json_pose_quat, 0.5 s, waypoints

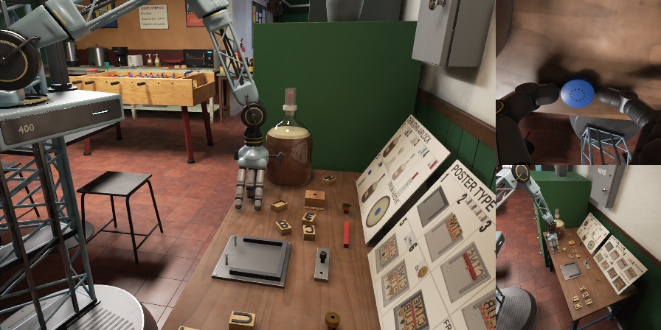R 494 463 4, 0 0 -100, 34 -94 0, 48, tips 0 -37 158, 30 125 157, 0 35 160, -30 125 157. Camera 983 -486 505, -44 82 -35, 88 47 0
{"arm": {"position": [0.494, 0.463, 0.004], "rotation": [0.002, 0.985, 0.171, 0.001], "gripper": 0.048, "thumb": [0.000, -0.037, 0.158], "index": [0.030, 0.125, 0.157], "middle": [0.000, 0.035, 0.160], "ring": [-0.030, 0.125, 0.157]}}

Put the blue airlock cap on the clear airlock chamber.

{"arm": {"position": [0.494, 0.463, 0.001], "rotation": [0.002, 0.985, 0.170, 0.001], "gripper": 0.025, "thumb": [0.000, -0.030, 0.158], "index": [0.030, 0.124, 0.157], "middle": [0.000, 0.026, 0.160], "ring": [-0.030, 0.125, 0.156]}}
